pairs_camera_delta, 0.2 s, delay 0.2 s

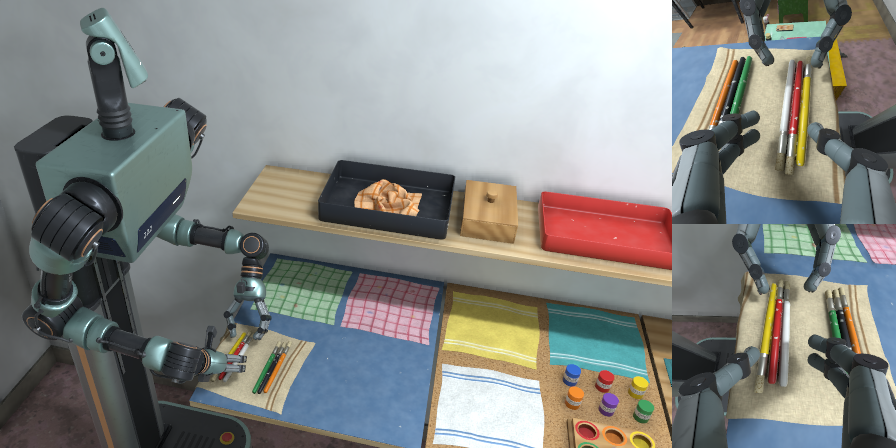R -276 350 1515, 25 23 94, 96 3 -26, 53, tips 0 -36 146, 12 34 146, -12 34 147. L -242 292 1604, -8 98 -17, -97 -3 26, 53, tips 0 35 146, 12 -34 146, -12 -35 147. Base. Camera 1975, 2 -82 -56

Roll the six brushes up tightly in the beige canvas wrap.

R: position x=+41 y=+5 z=-16 rotation rx=-1.8 ry=+0.1 rz=+0.7 grip=+13 thumb thumb_x=+0 thumb_y=-6 thumb_z=+0 index index_x=+0 index_y=+7 index_z=+0 middle middle_x=+0 middle_y=+7 middle_z=+0 | L: position x=+34 y=+1 z=-10 rotation rx=+1.5 ry=+0.0 rz=+0.1 grip=+13 thumb thumb_x=+0 thumb_y=+6 thumb_z=+0 index index_x=+0 index_y=-7 index_z=+0 middle middle_x=+0 middle_y=-6 middle_z=+0 | base forward=+0 left=+0 turn_left=+0.0
